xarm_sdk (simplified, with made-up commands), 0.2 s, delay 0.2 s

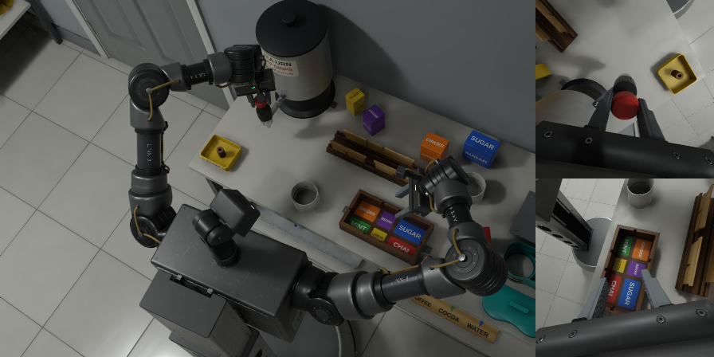R 396 -311 919, -19 50 -85, 93 36 0, 50. L 533 171 974, 0 0 -100, -51 86 0, 36. Base. Camera -293 -564 2540, 34 34 -88, 44 -88 -17
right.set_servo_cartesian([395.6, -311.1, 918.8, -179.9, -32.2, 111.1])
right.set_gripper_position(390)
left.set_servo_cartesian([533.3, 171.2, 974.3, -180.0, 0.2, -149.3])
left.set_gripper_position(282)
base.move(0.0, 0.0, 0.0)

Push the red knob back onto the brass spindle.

right.set_servo_cartesian([396.9, -311.0, 919.1, -179.8, -32.1, 111.0])
left.set_servo_cartesian([533.9, 171.0, 977.6, -180.0, 0.1, -149.4])
left.set_gripper_position(0)
base.move(0.2, 0.0, 0.0)
